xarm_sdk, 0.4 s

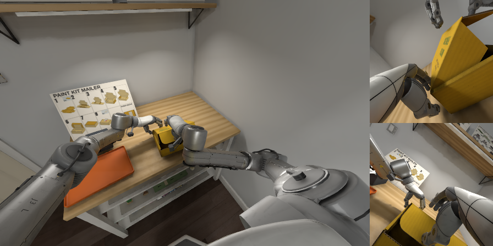R 585 -178 968, 45 3 -89, 89 6 45, 66, tips 12 9 134, 25 91 135, 6 91 135, -11 92 131. L 745 -131 847, 3 -36 -93, -11 92 -37, 44, tips 14 -21 134, 24 -81 135, 7 -80 135, -12 -81 131. Base. Camera 131 -38 1456, 66 -32 -68, -43 -90 0
right.set_servo_cartesian([584.6, -177.8, 968.3, 152.9, 0.1, 93.8])
right.set_gripper_position(542)
right.move_thumb(11.8, 9.0, 133.8)
right.move_index(24.8, 91.4, 135.4)
right.move_middle(6.0, 91.2, 135.2)
right.move_ring(-11.2, 92.5, 131.5)
left.set_servo_cartesian([744.5, -131.4, 846.6, -158.6, -0.5, -173.5])
left.set_gripper_position(358)
left.move_thumb(13.6, -20.7, 134.3)
left.move_index(24.2, -80.7, 135.4)
left.move_middle(6.6, -80.4, 135.2)
left.move_ring(-11.7, -81.2, 131.1)
base.move(0.0, 0.0, 0.0)

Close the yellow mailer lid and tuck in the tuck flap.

right.set_servo_cartesian([594.9, -178.2, 946.4, 157.2, 0.2, 93.7])
right.set_gripper_position(539)
right.move_thumb(11.8, 9.9, 133.8)
right.move_index(24.9, 90.7, 135.4)
right.move_middle(6.0, 90.6, 135.2)
right.move_ring(-11.2, 92.6, 131.5)
left.set_servo_cartesian([744.7, -131.7, 846.5, -158.6, -0.5, -173.5])
left.set_gripper_position(354)
left.move_thumb(14.1, -20.6, 134.4)
left.move_index(24.9, -80.6, 135.2)
left.move_middle(6.4, -80.7, 136.0)
base.move(0.0, -0.1, 0.0)
